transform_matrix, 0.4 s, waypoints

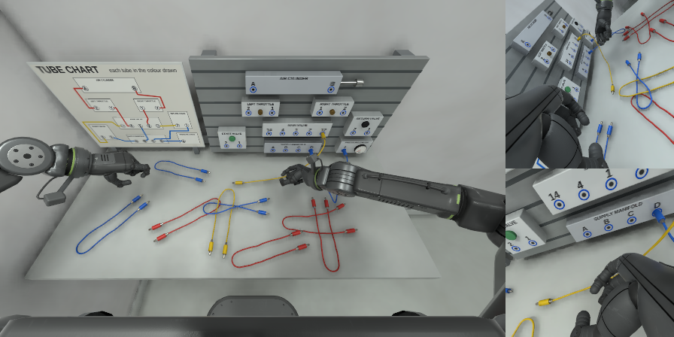R 484 -88 112, 0 84 -54, 88 -26 -39, 14, tips 15 21 91, 14 59 92, 6 36 63, -9 34 55, -18 33 50. L 420 306 195, 16 -7 -98, -47 87 -14, 14, tips 14 -21 91, 14 -58 91, 5 -36 63, -8 -34 56, -18 -33 50. Base. Head 0 52. Camera 128 0 613, 62 0 -78, 0 -100 0
right matrix: 0.469 0.883 0.005 0.484 0.473 -0.256 0.843 -0.088 0.746 -0.393 -0.538 0.112; gripper: 0.014; thumb: 0.015 0.021 0.091; index: 0.014 0.059 0.092; middle: 0.006 0.036 0.063; ring: -0.009 0.034 0.055; little: -0.018 0.033 0.050
left matrix: -0.871 -0.465 0.159 0.420 -0.480 0.874 -0.070 0.306 -0.107 -0.137 -0.985 0.195; gripper: 0.014; thumb: 0.014 -0.021 0.091; index: 0.014 -0.058 0.091; middle: 0.005 -0.036 0.063; ring: -0.008 -0.034 0.056; little: -0.018 -0.033 0.050
base: 0.000 0.000 0.000
head: -0.001 0.900

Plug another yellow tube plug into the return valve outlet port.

right matrix: 0.015 1.000 -0.012 0.535 0.835 -0.006 0.550 0.005 0.550 -0.018 -0.835 0.053; thumb: 0.014 0.020 0.091; middle: 0.006 0.036 0.062; little: -0.018 0.033 0.049
left matrix: -0.871 -0.465 0.160 0.420 -0.480 0.874 -0.071 0.306 -0.106 -0.139 -0.985 0.195; gripper: 0.015; thumb: 0.014 -0.020 0.091; ring: -0.008 -0.034 0.055
head: -0.002 0.897
